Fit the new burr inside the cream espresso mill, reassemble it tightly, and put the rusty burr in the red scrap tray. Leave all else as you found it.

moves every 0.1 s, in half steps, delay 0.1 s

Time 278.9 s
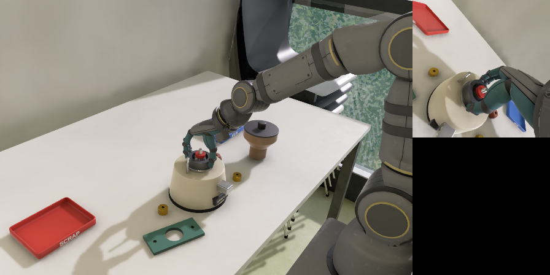C530 R502622436499600500420499561049t512508605i520570606m505570605e575532380

hold
Rt501515498i499494499m500492498
Rt500505500i500498500m500497500
R500500502t500499500i500501500m500501500
Rt500499500i500501500m500501500
Rt500499500i500502500m500502500
Rt500498500i500503500m500502500
Rt500495500i500506500m500506500
Rt500494500m500506500
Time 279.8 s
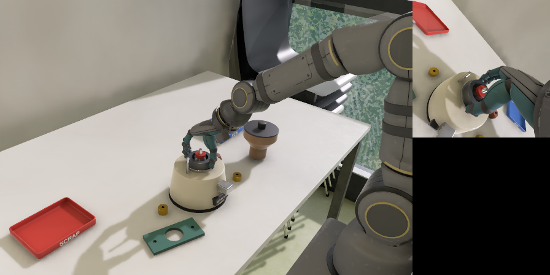C530 R502622437499600500420499561055t512505605i520573606m505573605e574532380

Rt500496500i500504500
hold
hold
hold
R500482500
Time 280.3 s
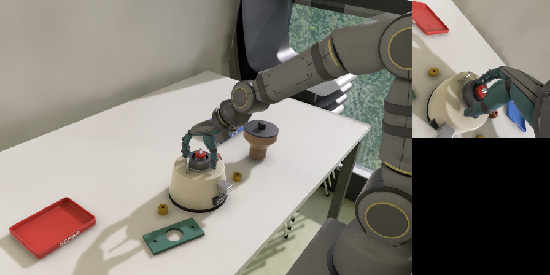C530 R502622437499600500420499561065t512500605i520578606m506578605e574532380

R500464500
R500444502
R496438500
R475446486500504500500
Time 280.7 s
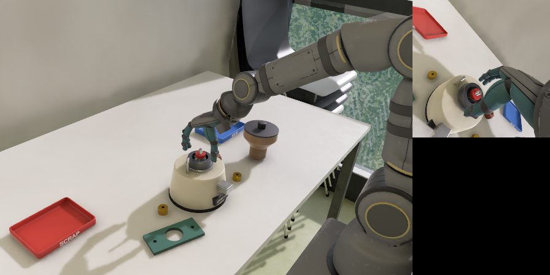C530 R502615437499600500420499561065t512500605i520578606m506578605e577532378

R448460466500510500500
R424478446500514500500
R413490430500518500500
R428496409500520500500
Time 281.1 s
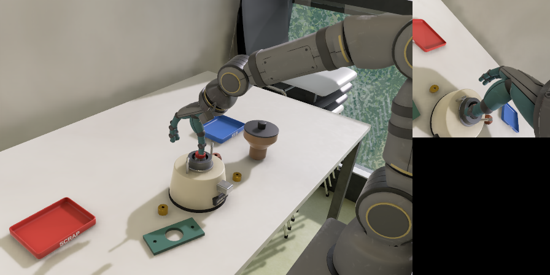C530 R493609430499600500424499565065t512500605i520578606m506578605e577532377

R456502391500522500500
R494512385500522500500
R522528391500520500500
R530562414500520500500
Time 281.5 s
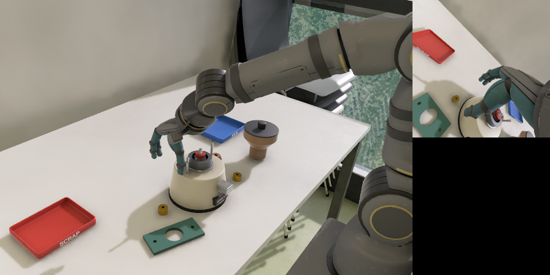C530 R487611408500600501434500575065t512500605i520578606m506579605e576532374

R527592438500520500500
R517614463498518500500
R510618479498516500500
R505598490498512500500
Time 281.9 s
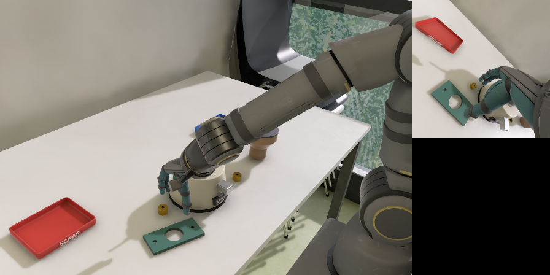C530 R491626400500600501442499581065t512500605i520578606m506579605e573532374

R502570496
R502538500500504502500
R502520502
R500508502500502500500
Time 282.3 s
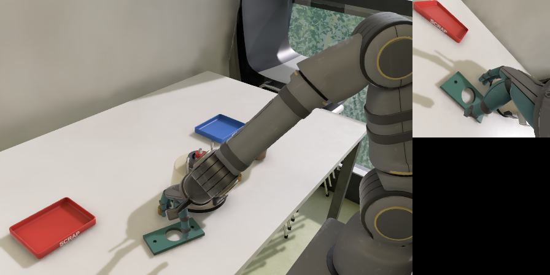C530 R491638399500600500446500584065t512500605i520578606m506579605e562535377

hold
hold
R500500502
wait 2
R498512500
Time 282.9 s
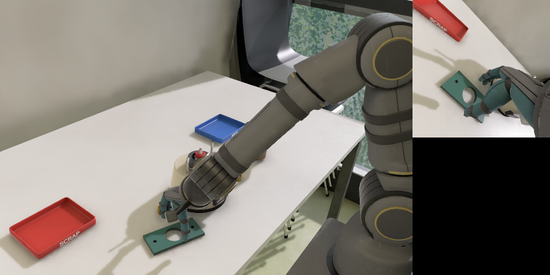C530 R491639399500600500446500584065t512500605i520578606m506579605e562535377

R496526500500502500500t500502500i500499500m500497500
R496536500t500504500i500497500m500496500
R498536502
R500524502t500506500
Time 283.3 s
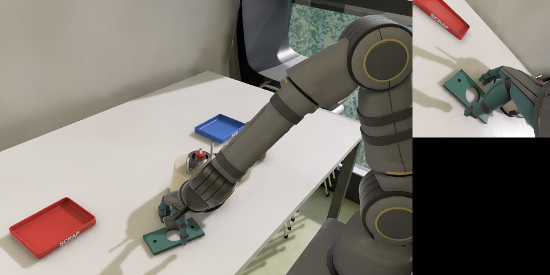C530 R490643399500600501447500585061t512502605i520577606m505576605e557537378

Rt500501500
Rt500505500i500498500m500497500
Rt500502500i500499500
Rt500504500i500497500m500495500
Rt500504500i500497500m500495500
Rt500505500m500495500
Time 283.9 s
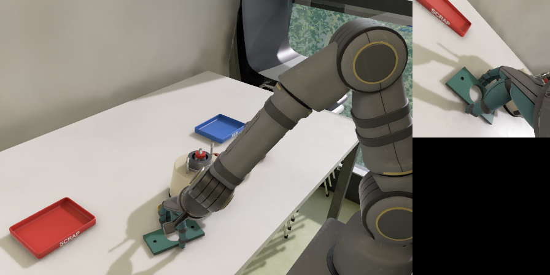C530 R490645399500600501447499585054t512505604i520573606m505572605e556537378

Rt500501500i500496500m500500501
Rt501500500i500496500
hold
Rt500505500i500499500m500498500
R500504500498500500500t501516499i499495500m500493499
Rt501525497i499491499m500489498
Rt502527496i499489499m500487498
R502496502i499487499m500486498
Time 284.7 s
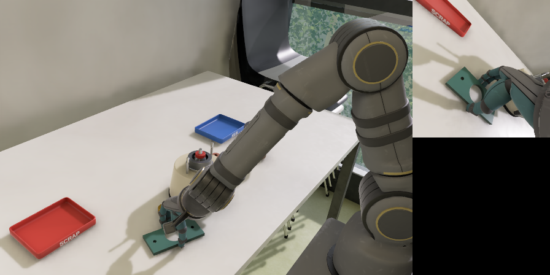C530 R490645399500600500447499585051t513507604i520571605m505571605e556537378

R502488502t502526496i499487499
R500480502
R500478500m499486497
R500484500
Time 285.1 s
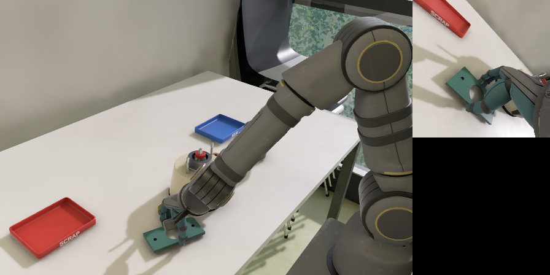C530 R490642399500600500447500585050t513507605i520570605m506570605e558536378

R500490500
R500496502
hold
hold
hold
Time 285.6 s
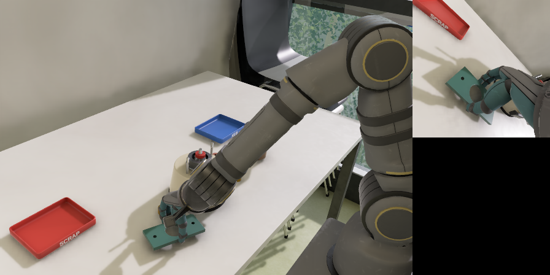C530 R490642399500600500447500585050t513507605i520571605m505570605e559536378

R500478502500498500500
R500452502500494500500
R500416506500490500500
R499392512500488500500
R496376522500484500500
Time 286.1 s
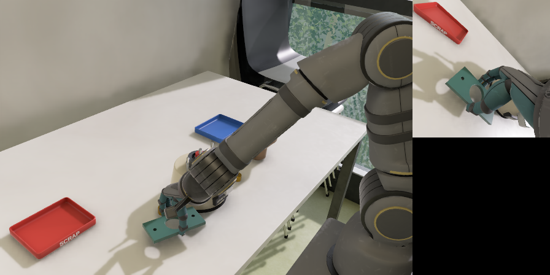C530 R490632399500600500443500583050t513507605i520570605m505570605e568533376

R493378536500482500500t501527495m500487497
R487402565500478500500
R485432593500478500500
R498464616500476500500
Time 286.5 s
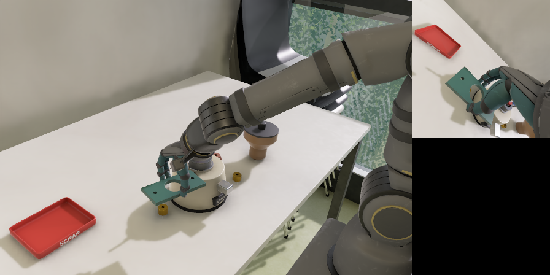C530 R489612407500600500435500576050t512508605i520571605m505570605e577532374

R519486624500476500500
R550496618500478500500
R569502603502480500500
R565504575502484500500
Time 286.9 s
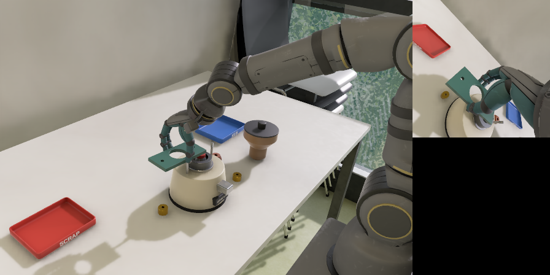C530 R491609425500600499426500567050t512508605i520571605m505570605e576532376

R547508549502488500500
R526508528
R513508515500496498500
R507504509
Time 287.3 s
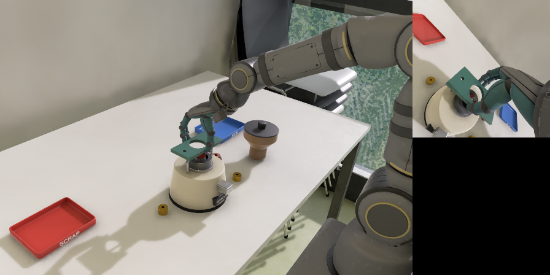C530 R501611436499600500421499561050t512508605i520571605m505570605e578532377

R504502504500498500500
hold
hold
hold
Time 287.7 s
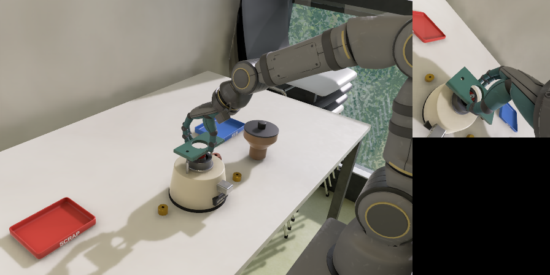C530 R502611437500600500420499560050t512508605i520571605m505570605e578532377

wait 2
R502504500500500498500
R504506498500502498500
R504512498
R502512498
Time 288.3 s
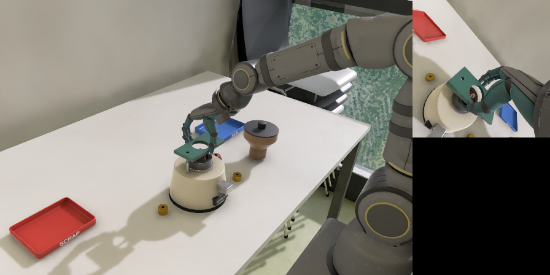C530 R502612437500600500421500561050t512508605i520571605m505570605e578532377

R502510500
R500506500
hold
hold
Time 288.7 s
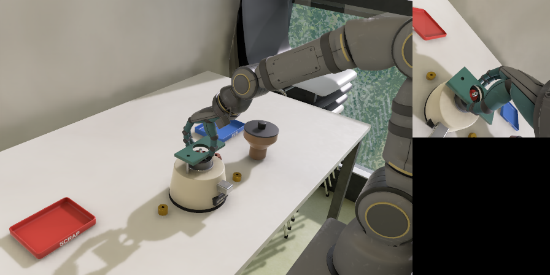C530 R502614437500600500421500561050t512508605i520571605m505570605e578532377

hold
R500504502
R500510502
R500518502
R500520502t500520497i500490499m500490498
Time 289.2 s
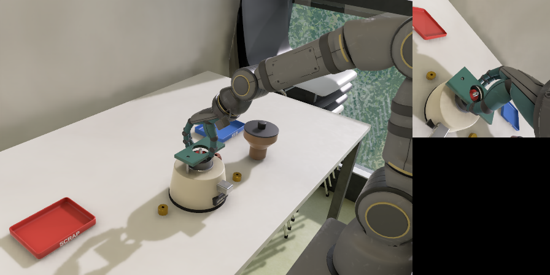C530 R502615437500600500421500561050t512508605i520571605m505570605e577532378

R500516502t500507500i500497500m500496500
Rt500499500i500501500m500501500
Ri500502500
R500500500t500499500i500502500m500502500
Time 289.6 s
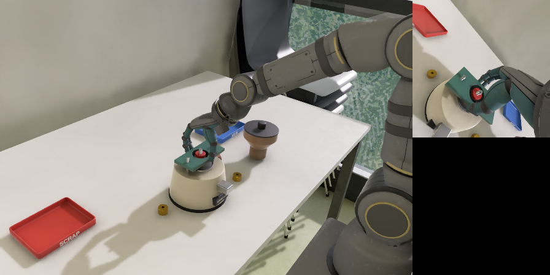C530 R502618437500600500421500561053t512506605i520571605m506571605e576532378

Rt500498500i500503500m500502500
Rt500494500i500505500m500506500
Rt501493500i500506500m500507500
Rt501496500i500504500m500505500
hold
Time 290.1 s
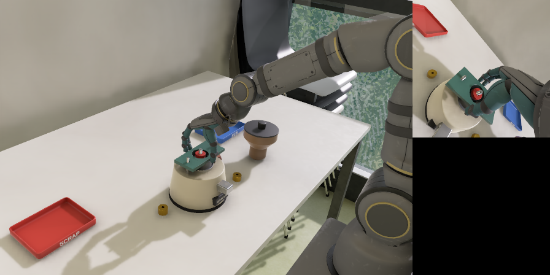C530 R502618437500600500421500561063t512501605i520577606m506577606e576532378

hold
hold
R500482502
R502464506
R510456527500494500500
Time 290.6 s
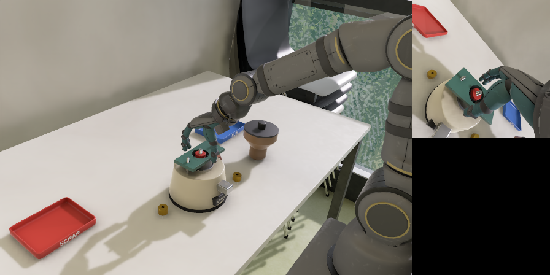C530 R502615437500600500421500561066t513499605i520578606m506579605e577532378

R522464554500488500500t500502500i500498500m500497500
R542478579500482500500t500508500i500492500m500492500
R562492589500478500500t500512500i500489500m500488500
R587502570500476502500t500511500i500489500m500488500
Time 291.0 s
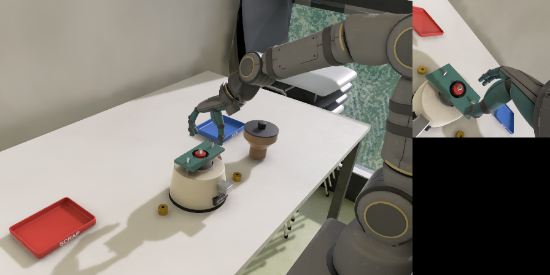C530 R509610448501600500415500553054t513505605i520572606m506572606e576532380

R603516544500474502500t500511500i500489500m500489500
R593548517500474500500t500505500i500495500m500495500
R570584505500476500500i500495500m500496500
R542612501500478500500t500503500
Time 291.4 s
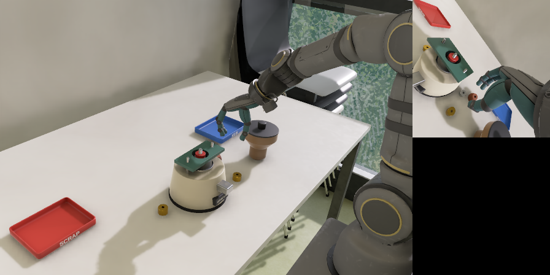C530 R524618453500600500408500540036t513514605i520563606m506563606e577533383

R524616502500482500500t500501500
R512596501500486498500t500510498i499494499m500494498
R504568500500490498500t500502500i500499500m500499500
R502540500i500501500m500501500
